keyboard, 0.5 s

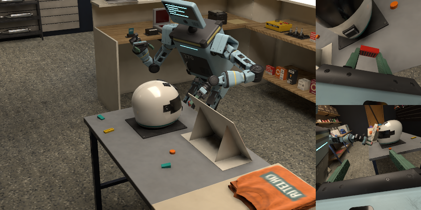R -87 881 2915, 46 7 -88, -89 3 -46, 110. L 220 1065 2325, -70 60 -39, -2 53 85, 45. Base. Camera 1139, 0 42 91, 100 0 0

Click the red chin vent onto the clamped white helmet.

L> a13 r1 s35 i24 q18 j19 x14
